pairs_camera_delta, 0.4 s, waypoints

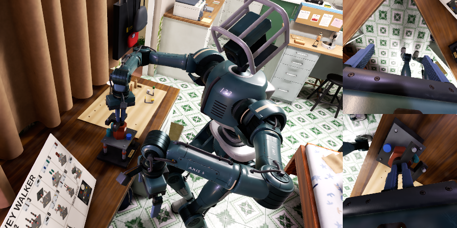R -223 18 1074, -15 77 62, -86 20 -46, 10. L -68 238 721, -15 77 62, -37 -62 69, 110. Base. Camera 930, 15 -77 -62

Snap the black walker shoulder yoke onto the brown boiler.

R: position x=+1 y=-4 z=-3 rotation rx=+0.0 ry=+0.3 rz=-0.2 grip=-10 | L: position x=-1 y=+0 z=+0 | base forward=+0 left=+0 turn_left=+0.0
